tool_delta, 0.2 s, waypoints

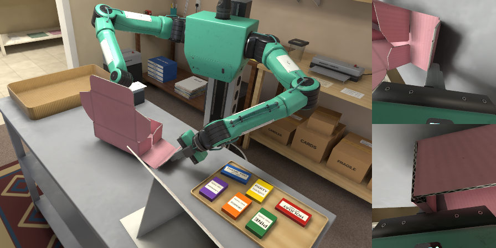R -299 657 962, -30 83 -46, 86 2 -51, 9. L -6 672 800, -68 70 20, 62 70 -36, 0. Base. Camera 1528, 3 55 84, 100 -6 0

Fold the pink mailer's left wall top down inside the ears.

R512509520498498501491 L504482518501501501500 B500500500
